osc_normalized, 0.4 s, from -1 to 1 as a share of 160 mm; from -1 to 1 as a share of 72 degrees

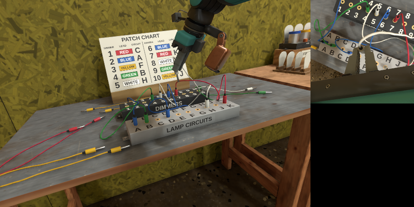R 467 -11 207, 47 17 -87, 34 -94 1, 12. Camera 4 355 312, 81 -46 -36, -53 -84 -11

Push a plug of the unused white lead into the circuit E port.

[-0.094, 0.071, -0.429, 0.033, -0.080, -0.001, 1.00]
